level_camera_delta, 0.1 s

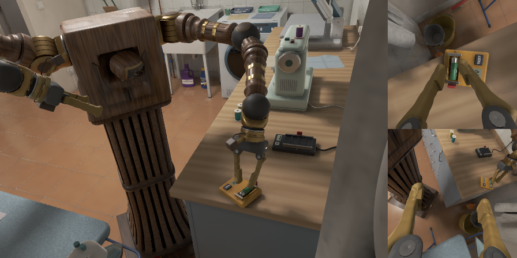R -328 338 712, 63 66 41, 59 -7 -80, 100. L 78 575 617, -21 91 -35, -85 1 53, 22. Camera 641, -6 53 84, 99 12 0

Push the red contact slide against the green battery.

R500500500500500500500 L500500501499475501540
